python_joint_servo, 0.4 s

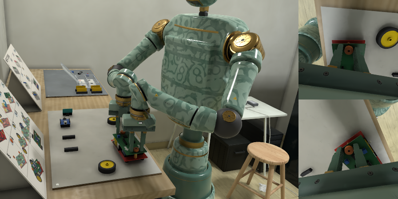R joints 51 11 -66 96 97 -133 65, 396 -14 917, -1 -1 -100, -81 58 1, 26. L joints 49 28 -60 104 97 -128 -8, 421 127 919, 1 1 -100, 91 -41 1, 26. Torso joints 398. Base. Camera 930 840 1410, -57 -75 -33, -81 58 9
right.servo_j([0.895, 0.184, -1.156, 1.671, 1.696, -2.313, 1.132])
right.gripper.move(0.026)
left.servo_j([0.852, 0.481, -1.041, 1.811, 1.700, -2.242, -0.131])
left.gripper.move(0.026)
torso.move(0.398)
base.move(0.000, 0.000, 0.000)

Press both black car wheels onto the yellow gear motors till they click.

right.servo_j([0.909, 0.189, -1.162, 1.684, 1.719, -2.323, 1.153])
left.servo_j([0.865, 0.484, -1.046, 1.817, 1.719, -2.250, -0.118])
